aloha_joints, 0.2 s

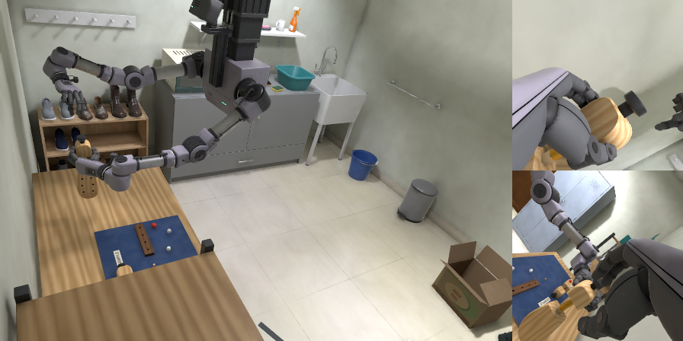R joints 73 11 41 74 -111 -86, 664 -180 472, 11 48 -87, -23 86 45, 54, tips 15 12 125, 24 81 126, 5 81 126, -11 40 66, -27 38 60. L joints 48 -4 45 88 -63 5, 691 -28 377, -22 -97 6, -98 22 0, 50, tips 15 -15 124, 24 -81 125, 5 -80 125, -12 -43 56, -28 -40 51. Torso joints 626. Base. Camera 1049 1277 1200, -61 -58 -54, -76 63 18
[0.845, -0.065, 0.794, 1.544, -1.094, 0.091, 0.52, 0.015, -0.015, 0.124, 0.024, -0.081, 0.125, 0.005, -0.080, 0.125, -0.012, -0.043, 0.056, -0.028, -0.040, 0.051, 1.266, 0.191, 0.716, 1.293, -1.930, -1.496, 0.56, 0.015, 0.012, 0.125, 0.024, 0.081, 0.126, 0.005, 0.081, 0.126, -0.011, 0.040, 0.066, -0.027, 0.038, 0.060, 0.626, 0.000, 0.000, 0.000]

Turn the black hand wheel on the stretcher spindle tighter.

[0.846, -0.065, 0.794, 1.544, -1.094, 0.093, 0.37, 0.020, -0.051, 0.113, 0.023, -0.064, 0.123, 0.004, -0.062, 0.120, -0.012, -0.043, 0.056, -0.028, -0.040, 0.051, 1.267, 0.190, 0.714, 1.292, -1.929, -1.497, 0.56, 0.015, 0.012, 0.125, 0.024, 0.081, 0.126, 0.005, 0.081, 0.125, -0.011, 0.040, 0.066, -0.027, 0.038, 0.060, 0.626, -0.002, -0.003, -0.004]
